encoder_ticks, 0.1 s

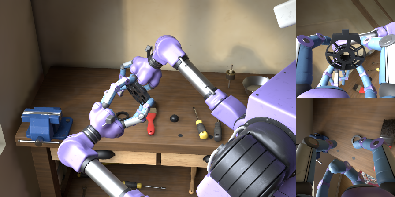R joints 31 -8 86 37 -101 -148, 771 -140 157, 54 23 -81, -84 3 -55, 0, tips 0 -45 179, 42 0 179, 0 -26 113, -42 0 179. L joints 20 0 80 147 -111 49, 575 11 307, -8 -94 34, -99 10 3, 104, tips 0 63 178, 63 0 178, 1 -60 178, -60 0 178. Camera -190 772 1066, 56 -59 -58, -73 -69 0
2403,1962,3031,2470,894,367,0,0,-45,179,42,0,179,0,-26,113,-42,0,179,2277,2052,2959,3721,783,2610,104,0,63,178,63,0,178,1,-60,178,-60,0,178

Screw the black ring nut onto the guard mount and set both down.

2445,1932,2884,2338,969,286,0,0,-45,179,42,0,179,0,-26,114,-42,0,179,2278,2052,2959,3721,782,2611,89,0,40,173,28,6,168,0,-29,169,-29,0,169
